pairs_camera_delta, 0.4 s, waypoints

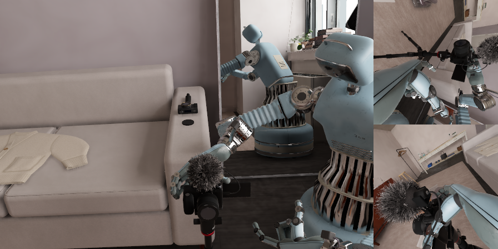R 41 185 967, 14 73 -67, -96 25 8, 108, tips 17 9 119, 25 170 119, 6 168 120, -11 167 116, -28 164 94. L 261 254 928, -3 -72 70, 66 -54 -52, 76, tips 17 -24 126, 25 -171 120, 6 -63 69, -9 -58 62, -21 -58 57. Camera 1296, -6 -90 -43

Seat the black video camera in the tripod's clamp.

R: position x=+1 y=-21 z=+12 rotation rx=+0.0 ry=+0.0 rz=-0.1 thumb thumb_x=+0 thumb_y=+1 thumb_z=+1 index index_x=+0 index_y=-3 index_z=+1 middle middle_x=+0 middle_y=-1 middle_z=+1 ring ring_x=+0 ring_y=+1 ring_z=+0 little little_x=+0 little_y=+0 little_z=+0 | L: position x=+12 y=+2 z=-4 rotation rx=+0.2 ry=+0.2 rz=+0.3 grip=-1 thumb thumb_x=+0 thumb_y=+1 thumb_z=+0 index index_x=-1 index_y=+0 index_z=+0 middle middle_x=+0 middle_y=+1 middle_z=+1 ring ring_x=+0 ring_y=+0 ring_z=+0 little little_x=+1 little_y=+0 little_z=+0
